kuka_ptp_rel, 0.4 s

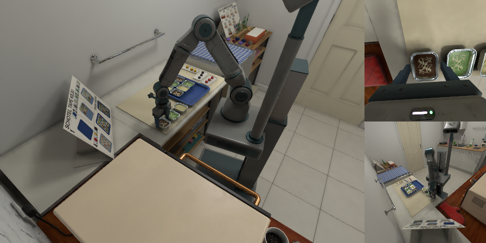R joints -13 32 17 122 -18 29 57, 436 191 41, 0 0 -100, -23 -97 0, 79. Torso joints 498. Base. Camera 26 967 872, 25 -68 -69, -93 -38 3

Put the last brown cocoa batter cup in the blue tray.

PTP_REL {A1 0.33, A2 -0.71, A3 0.41, A4 -0.05, A5 0.38, A6 0.79, A7 -0.33}
GRIP(65.8)
